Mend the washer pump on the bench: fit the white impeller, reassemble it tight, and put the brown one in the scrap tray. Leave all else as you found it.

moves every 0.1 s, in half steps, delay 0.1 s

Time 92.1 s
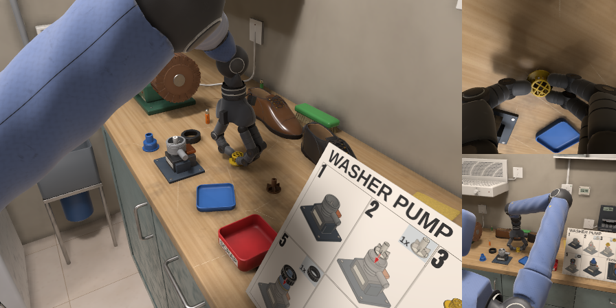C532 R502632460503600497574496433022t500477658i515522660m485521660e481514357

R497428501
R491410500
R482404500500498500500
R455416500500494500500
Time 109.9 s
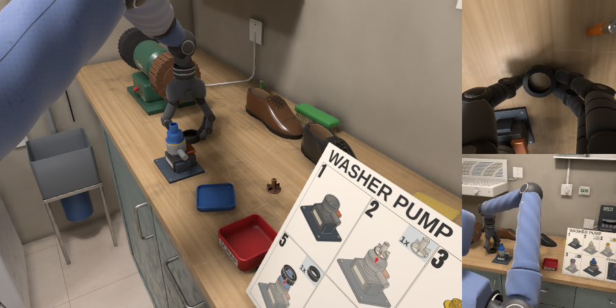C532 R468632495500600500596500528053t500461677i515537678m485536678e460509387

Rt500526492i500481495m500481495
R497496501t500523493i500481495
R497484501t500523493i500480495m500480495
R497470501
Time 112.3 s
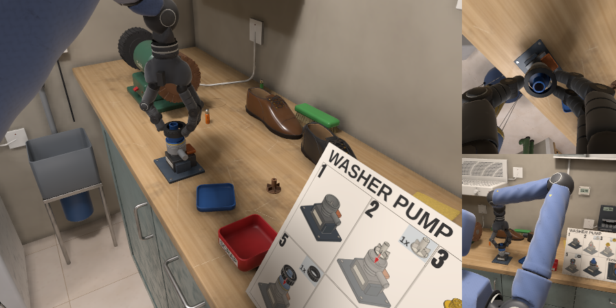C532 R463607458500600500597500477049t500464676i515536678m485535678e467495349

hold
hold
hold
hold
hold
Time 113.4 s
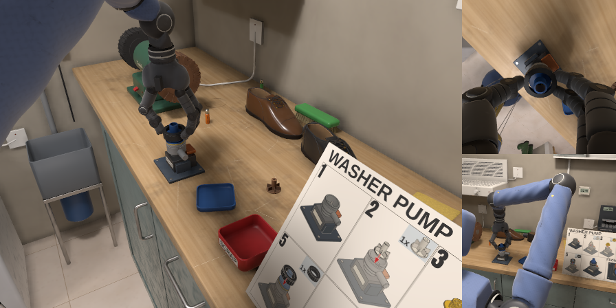C532 R462608457503600505597498477049t500464676i515536678m485535678e469496345

R496504500
R497502505
R501500507499500502500
R500500504494500504500
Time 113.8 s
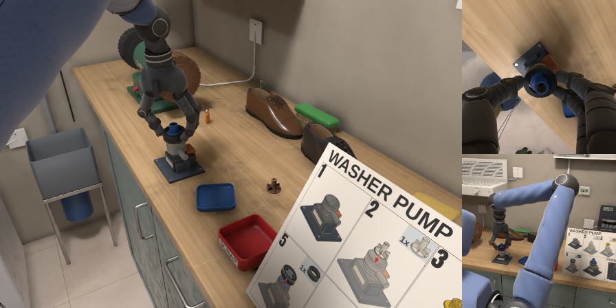C532 R462609458504600507597498477049t500464676i515536678m485535678e470496344

R499500502490500506500
R496500503490500506500
R497502501494500504500
R497504501
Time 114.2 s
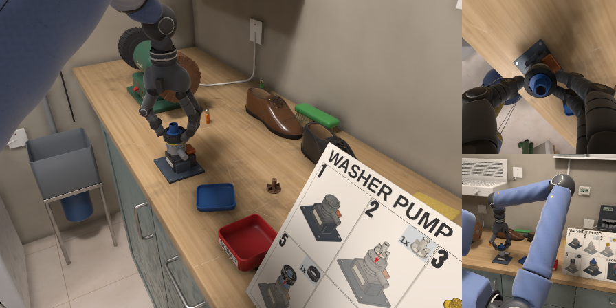C532 R462610458500600501597500477049t500464676i515536678m485535678e469497349

R499506502
R499510502
R497512501
R497514501
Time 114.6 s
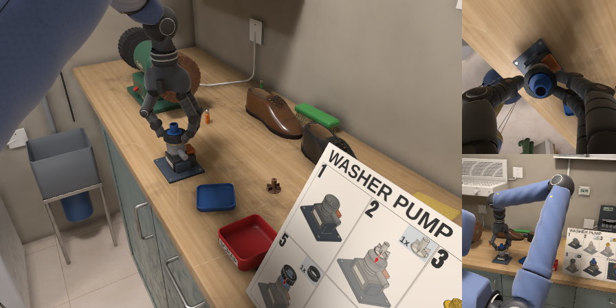C532 R462611458500600500597500477048t500464676i515536678m485535677e469497349

R497498501
hold
R497494501500500500500
hold
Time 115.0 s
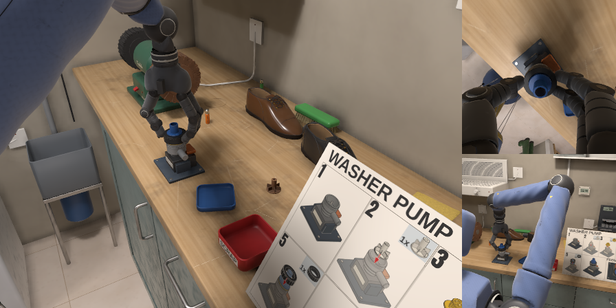C532 R462611458500600500597500477049t500464676i515536678m485535678e469497350

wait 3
R497500501
R497502501
R497502501
R497502501t500520494i500483496m500483496
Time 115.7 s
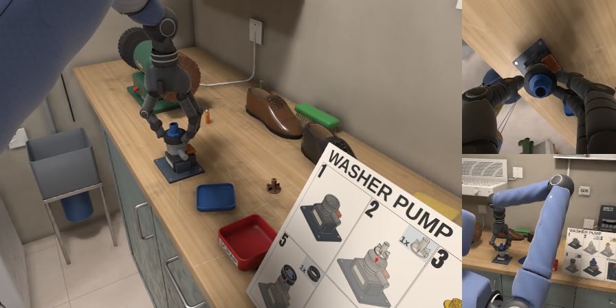C532 R462611458500600500597500477049t500464676i515536678m485535678e469497350

R497504501
R497504501
R497502501
R497502501
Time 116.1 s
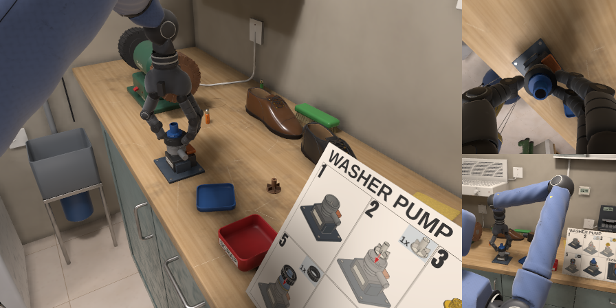C532 R462612458500600500597500477049t500464676i515536678m485535678e469498350

hold
R497504501
hold
R497502501
R497500501
hold
R496498500
R496496500
R496498503
hold
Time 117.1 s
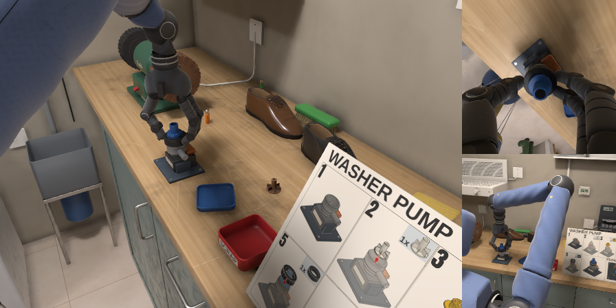C532 R462612458500600500597500477049t500464676i515536678m485535678e469498350

R496500503
R496504503
R497504501
R497506501
hold
R497504501
R497502501
hold
R497502501
R499500502
R498500504
R499498502
R500496500
R500498500
R498500499
R498502499
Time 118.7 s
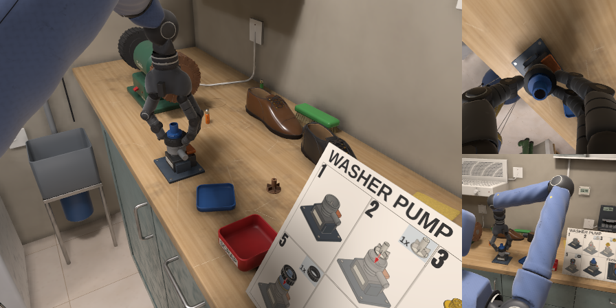C532 R462612458500600500597500477049t500464676i515535678m485535678e469498350

R497504501
hold
R500504500
R499500497
hold
R497500496t500522494m500483495
R495498497
R496498498
R497500501
hold
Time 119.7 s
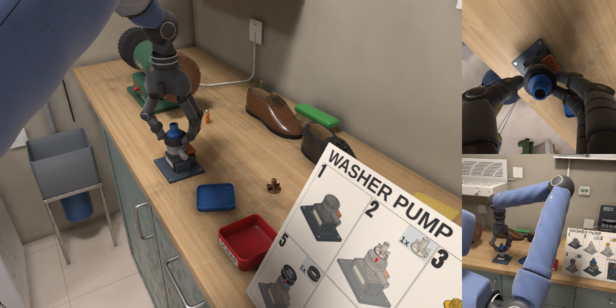C532 R462612458500600500597500477049t500464676i515535678m485534678e470498350

R496502500
R497504501
R496504498
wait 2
R497504501
hold
R497502501
R496500500
R493498501
R491500500
R493498501
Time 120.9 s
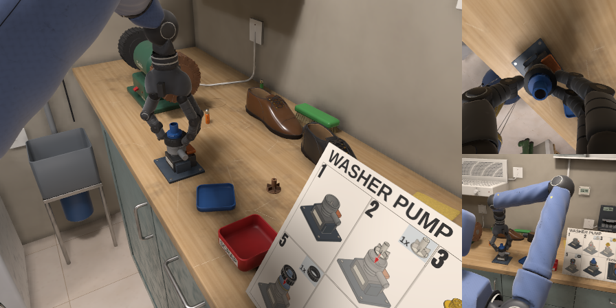C532 R462612458500600500597500477048t500464676i515536678m485535678e470498350

R495496502
R495498502
R496500503
R496502503
R496504503
hold
R494504504
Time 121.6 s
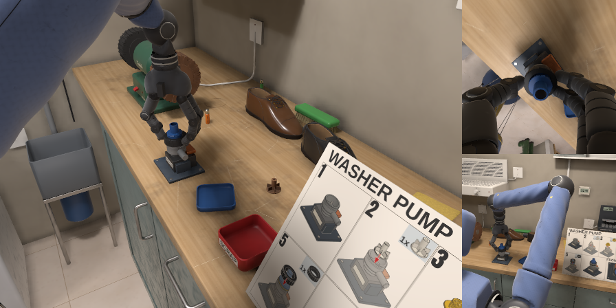C532 R462612458500600500597500477048t500465676i515536678m485535678e470498350

R495502506
R498500504
R499500502
R497502501
hold
R499504502
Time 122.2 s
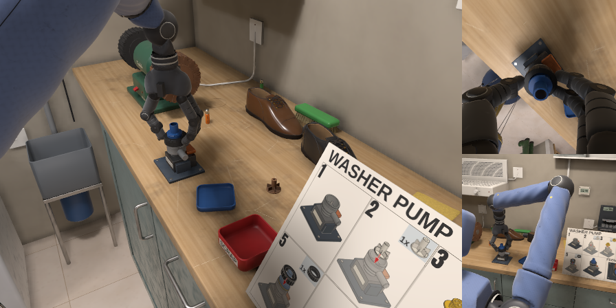C532 R462613458500600500597500477048t500465676i515536678m485535677e470498350

hold
R498500504
hold
R497502501
hold
R497504501
hold
R498502504
R503500504
hold
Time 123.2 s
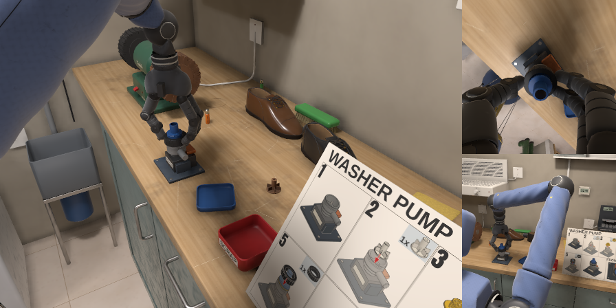C532 R462612458500600500597500477049t500464676i515536678m485535677e470498350

R503498504
R501496503
R497498501
R497502501
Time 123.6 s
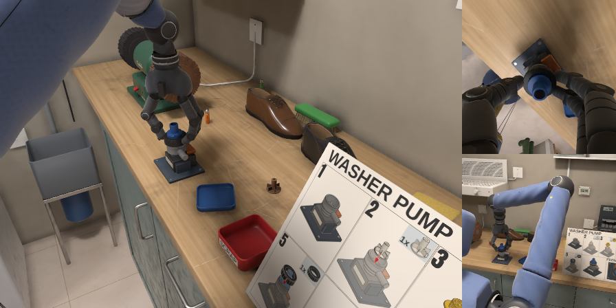C532 R463612458500600500597500477048t500464676i515535678m485535677e470498350

hold
R497504501
hold
R500502500
R503500499
hold
R500498496
R499498497
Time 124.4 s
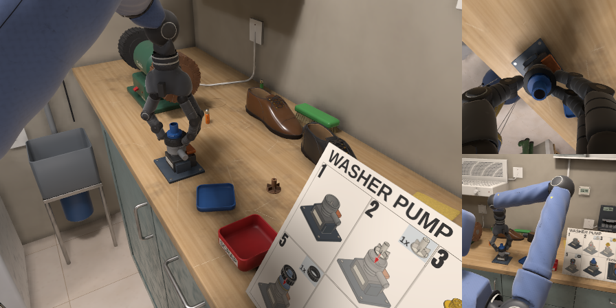C532 R463612458500600500597500477049t500463676i515535678m485534677e470498349

R498500499
R498502499
hold
R497504501
R498504499
R498500495
R496500494
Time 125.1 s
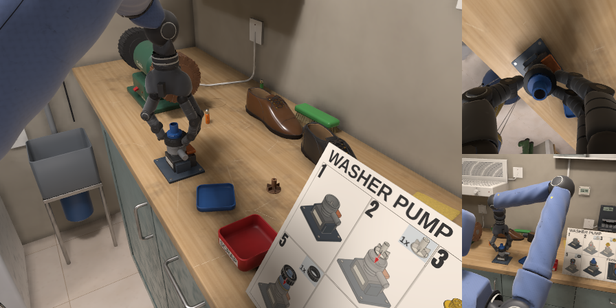C532 R463612458500600500597500477048t500464676i515535678m485534677e470498349

R496502500
R496502503
R497504501
hold
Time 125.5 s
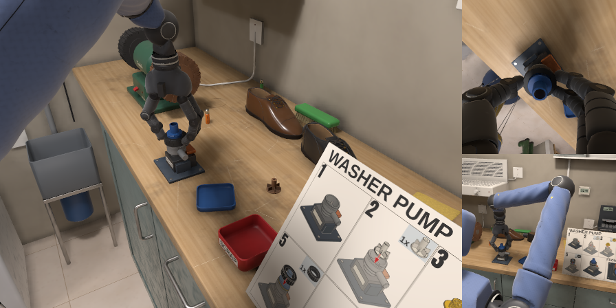C532 R463612458500600500597500477048t500464676i515535678m485534677e470498350

hold
R496502498
R493500496
R494500495
R494498495
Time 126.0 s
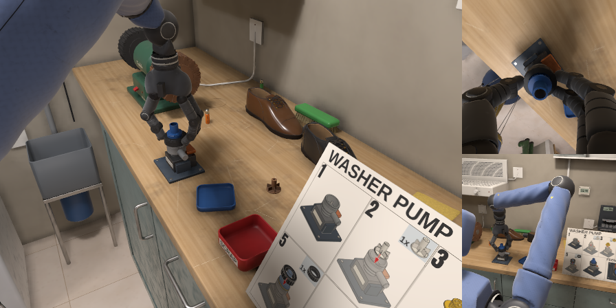C532 R462612458500600501597500477048t500464676i515536678m485534677e470498349

R492496498
R493498501
R495502502
R495504502
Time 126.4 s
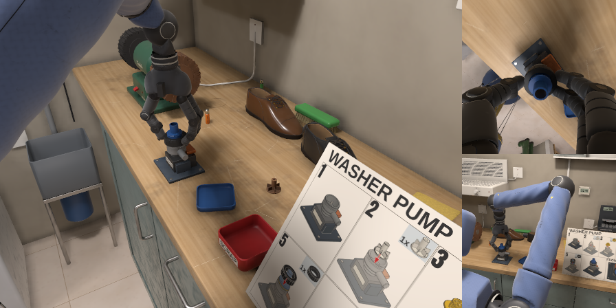C532 R462612458500600500597500477048t500465676i515536678m485535678e470498350

hold
R496506500
R493504501
R493500501
R496502500
R497502501
hold
R497504501
hold
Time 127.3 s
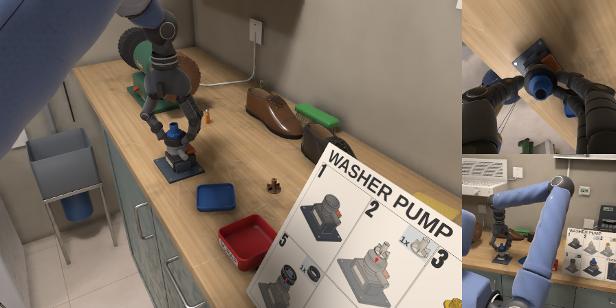C532 R462612458500600500597500477048t500465676i515536678m485536678e470498350

R494500504
R492500503
hold
R491498504
R494498504
R496500503
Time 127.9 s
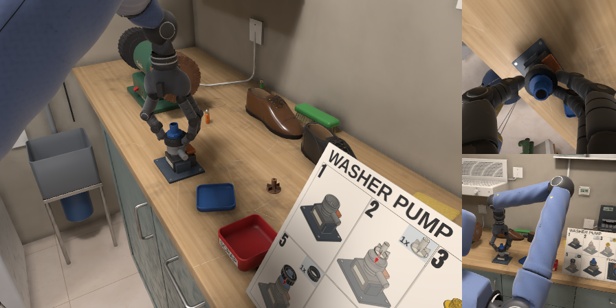C532 R462612458501600500597500477048t500465676i515537678m485536678e470498350

hold
R498502504
hold
R496504503
R495502506
R496500507
R498500504
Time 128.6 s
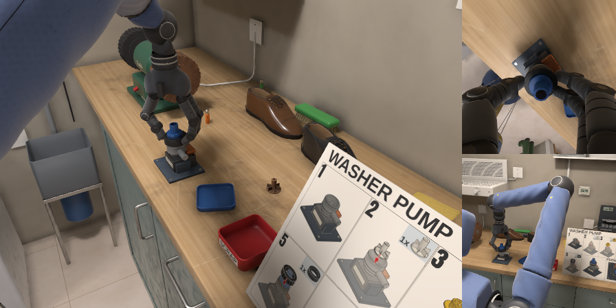C532 R462612458500600500597500477048t500465676i515536678m485536678e470498351

R499500502
R499502502
hold
R497504501
R498502504
R500500504
R498500504
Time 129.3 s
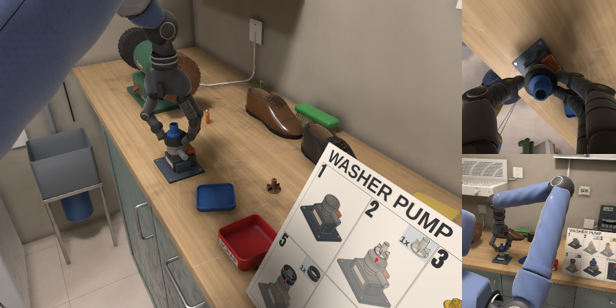C532 R462612458500600500597500477048t500465676i515536678m485536677e470499350

R497502501
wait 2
R496504503
R498500504
R501500507
R501500507
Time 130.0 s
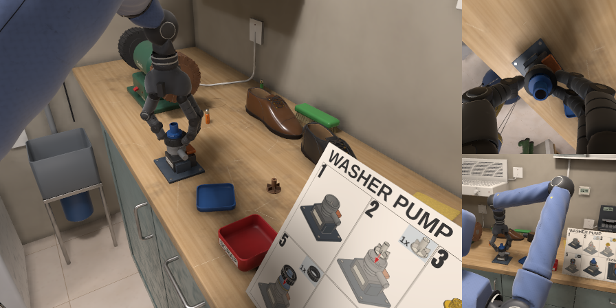C532 R462612458500600500597500477048t500465676i515536678m485535677e470499350

R501496507
R500498504
R497500501
R497502501
hold
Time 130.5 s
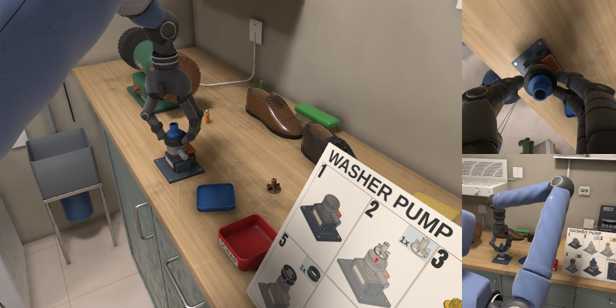C532 R462612458500600500597500477048t500464676i515536678m485535677e470499350

R497504501
hold
R496502500
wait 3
R498500499
R499498497
hold
R499498497
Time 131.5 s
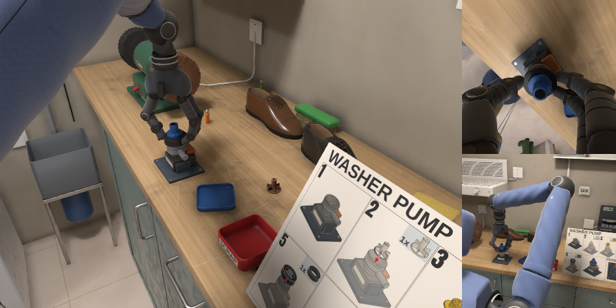C532 R462612458500600500597500477048t500464676i515536678m485535677e470499349

R499496497
R498498499
R497500501
R497502501
R497504501
R498506499
R499504497
R501500494
R498500499
Ri500484497
hold
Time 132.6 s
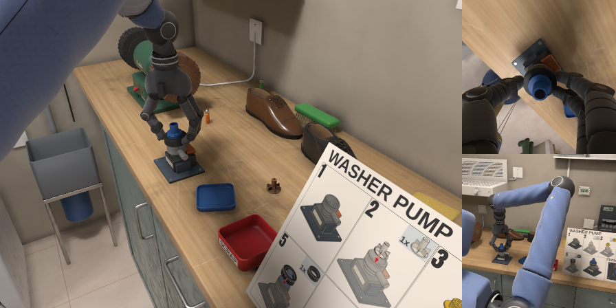C532 R462612458500600500597500477048t500464676i515535678m485534677e471499349

hold
R497504501500516500500
R499508502500534500500
R499508502500560500500
R499508502498586499500
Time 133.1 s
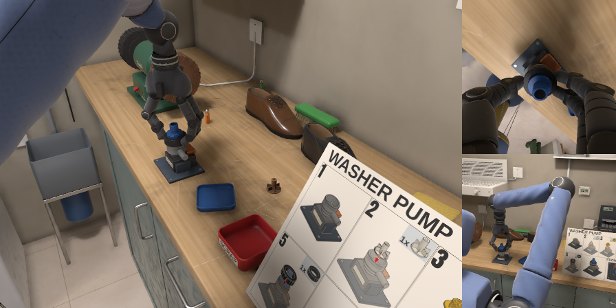C532 R462613458500600501592500461048t500464676i515535678m485534677e473501350

R499508502500598500500
R499508502500600500500e524530505
R500508500500600500500
R499508502500598500500
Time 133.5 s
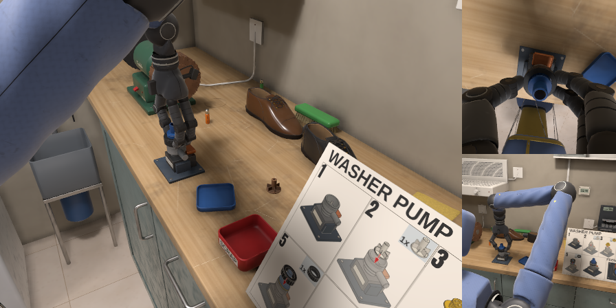C532 R463613458500600500543500410048t500464676i515535678m485535677e477507350

R500508500500598500500
R500508500500600500500e521530506
R500508500500600500500e520528505
R498508499500600500500e522530504
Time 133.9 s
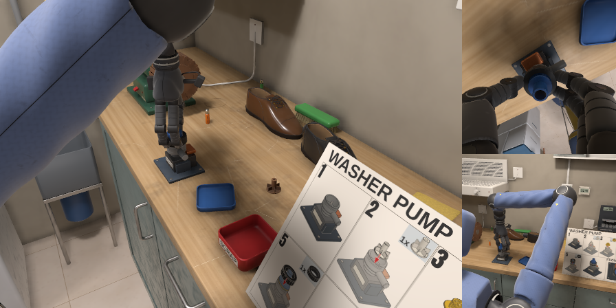C532 R463613458501600500471500404048t500464676i515535678m485535677e481512351

R498508499500598500500e522530504
R498508499500594500500e504506500
R498508499500590500500e496496498
R498508499500588500500e504508500
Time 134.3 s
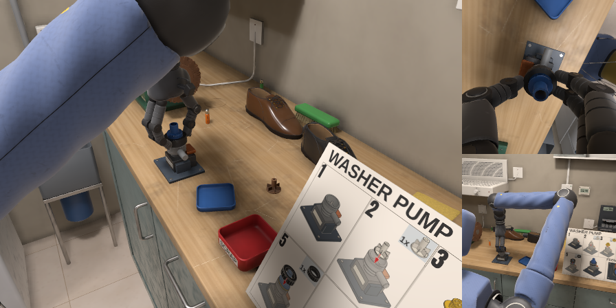C532 R463613458500600500415500447048t500464676i515535678m485535677e482513351

R498508499500586500500
R498508499500586500500e507508499
R498508499500588500500e496494498
R496508498501588498500e504506500
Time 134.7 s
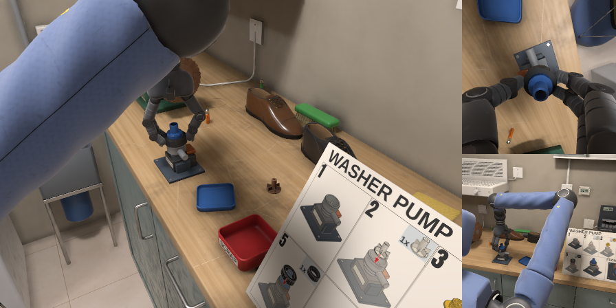C532 R463613458500600500400500508048t500464676i515535678m485535677e482513351

R496508498501588498500e515522501
R498508499500588500500e508512502
R498508499500588500500e496496500
R496508500500592500500e502502501
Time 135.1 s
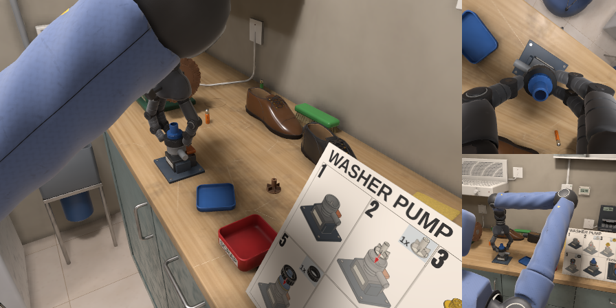C532 R463613458500600500426500568048t500464676i515535678m485535677e482513351

R496508500500596500500e514520503
R497508501500594500500e505510503
R496508500500590500500e496496500
R496508500499590497500e504504502
